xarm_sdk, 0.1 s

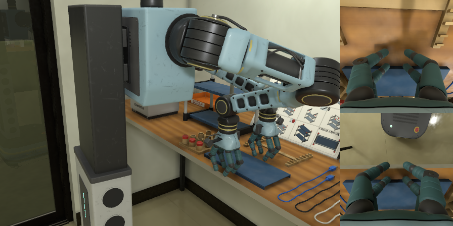R 291 -54 802, 0 0 -100, -12 99 0, 26, tips 19 -21 131, 19 21 131, -19 22 131, -19 -21 131. L 484 -29 803, 0 0 -100, 12 -99 0, 31, tips 19 23 131, 19 -24 131, -19 -23 131, -19 23 131. Base. Camera -300 -786 1297, 44 84 -31, 89 -46 1
right.set_servo_cartesian([290.6, -53.8, 801.8, -179.8, 0.0, -173.1])
right.set_gripper_position(199)
right.move_thumb(18.5, -21.1, 130.8)
right.move_index(18.6, 21.2, 131.0)
right.move_middle(-18.6, 21.6, 130.9)
right.move_ring(-18.6, -21.5, 131.1)
left.set_servo_cartesian([483.7, -29.2, 803.3, 179.8, -0.1, 7.0])
left.set_gripper_position(233)
left.move_thumb(18.6, 23.3, 130.9)
left.move_index(18.6, -23.5, 130.9)
left.move_middle(-18.6, -23.1, 131.0)
left.move_ring(-18.6, 23.3, 131.1)
base.move(0.0, 0.0, 0.0)

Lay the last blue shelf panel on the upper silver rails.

right.set_servo_cartesian([300.0, -52.2, 792.2, -180.0, 0.2, -173.1])
right.set_gripper_position(198)
right.move_thumb(18.5, -21.9, 130.7)
right.move_index(18.6, 21.6, 130.4)
right.move_middle(-18.6, 21.0, 131.2)
right.move_ring(-18.6, -21.5, 131.2)
left.set_servo_cartesian([475.0, -30.2, 793.3, 179.8, -0.2, 7.0])
left.set_gripper_position(236)
left.move_thumb(18.6, 23.7, 130.8)
left.move_index(18.6, -23.6, 130.8)
left.move_middle(-18.6, -22.9, 130.9)
left.move_ring(-18.6, 23.6, 131.1)
base.move(0.0, 0.1, 0.0)
